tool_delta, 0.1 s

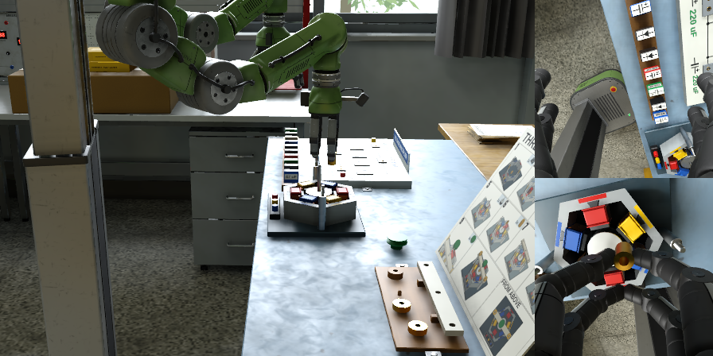R 124 411 1348, 0 100 0, -18 0 -98, 11, tips 19 -13 146, 18 14 147, -18 5 143, -18 -5 143. L 17 333 1773, 0 100 0, 95 0 -32, 126, tips 18 74 147, 18 -74 147, -18 -74 147, -18 74 147. Base. Camera 574, 0 33 94, 100 0 0

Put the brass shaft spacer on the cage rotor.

R479477497501499500489t500518492i500475488m500485492r500516492 L500500500 B500500500
